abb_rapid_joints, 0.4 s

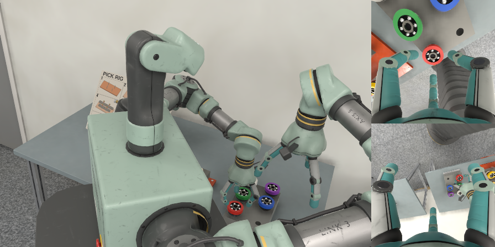R joints 104 11 -75 106 -118 129 143, 384 14 445, 0 0 -100, 0 100 0, 142, tips 0 -82 147, 71 41 147, -71 41 147. L joints 72 56 -96 115 -136 91 -16, 413 283 131, 0 0 -100, 62 -78 0, 68, tips 0 42 146, 36 -21 146, -36 -21 146. Torso joints 496. Base. Camera -90 -515 971, 30 80 -52, 95 -31 6
T_ROB_R: MoveAbsJ [103.7,11.1,-75.1,106.3,-117.9,128.5,143.2], vmax, fine, tool0;
T_ROB_R: g_MoveTo 142.1;
T_ROB_R: Set_thumb [0.0,-81.8,146.7];
T_ROB_R: Set_index [70.7,40.8,146.7];
T_ROB_R: Set_middle [-70.7,40.8,146.7];
T_ROB_L: MoveAbsJ [72.1,56.0,-95.9,115.2,-135.5,90.6,-16.3], vmax, fine, tool0;
T_ROB_L: g_MoveTo 67.7;
T_ROB_L: Set_thumb [0.0,41.9,146.3];
T_ROB_L: Set_index [36.3,-20.7,146.3];
T_ROB_L: Set_middle [-36.5,-20.7,145.9];
Set_torso [495.6];
Set_base [0.0,0.0,0.0];

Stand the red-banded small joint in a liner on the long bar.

T_ROB_L: MoveAbsJ [69.5,55.2,-96.2,113.0,-136.6,88.1,-15.9], vmax, fine, tool0;
T_ROB_L: g_MoveTo 67.9;
T_ROB_L: Set_thumb [0.0,42.1,146.3];
T_ROB_L: Set_index [36.7,-20.6,146.4];
T_ROB_L: Set_middle [-36.0,-21.1,146.0];
Set_base [0.0,-0.1,0.0];
